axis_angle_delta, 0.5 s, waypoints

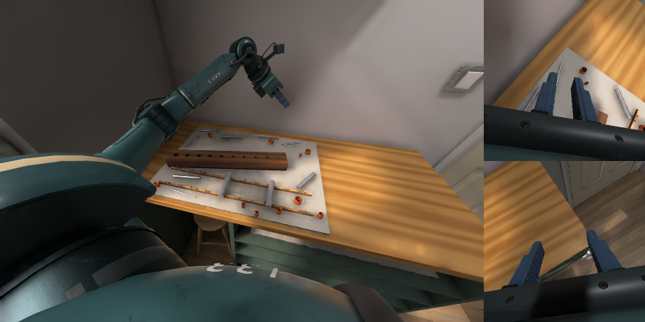R 470 -351 234, 64 -1 -77, 0 -100 1, 60. L 637 242 196, 50 -50 -71, -70 -72 1, 21. Base. Head 35 42. Camera 97 48 418, 61 42 -67, 57 -82 0

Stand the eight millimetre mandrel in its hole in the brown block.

right position: 0.1 0.0 -0.1; rotation: 0.03 0.97 -0.23 0.1
left position: 0.0 0.0 0.0
base: -0.1 0.9 -1.6
